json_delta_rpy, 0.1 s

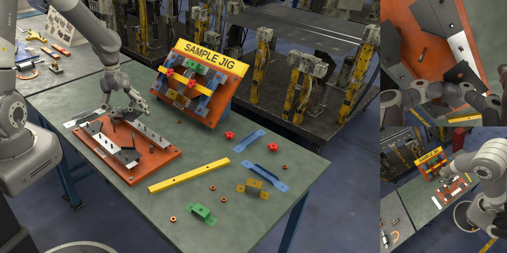R 477 -44 132, -6 -15 -99, 70 -71 7, 0, tips 0 -11 157, 30 99 175, 0 8 159, -30 95 176. Base. Camera -266 -752 812, 70 38 -60, 48 -88 1

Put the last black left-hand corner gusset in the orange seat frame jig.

{"arm": {"position": {"x": -1.6, "y": -25.7, "z": -4.4}, "rotation": {"roll": -0.5, "pitch": 0.1, "yaw": -3.3}}}
